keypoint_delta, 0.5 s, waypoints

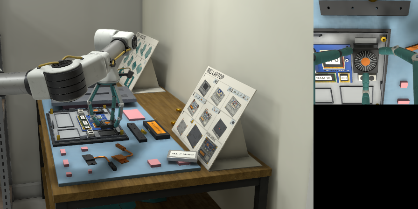R -167 487 1525, 0 100 0, -23 0 -97, 60, tips 0 -37 199, 31 18 200, -32 18 199. Base. Camera 553, 0 27 96, 100 -1 0

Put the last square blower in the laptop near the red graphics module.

R499507500496500487503500516t500507499i492492498m508496499 B500500500
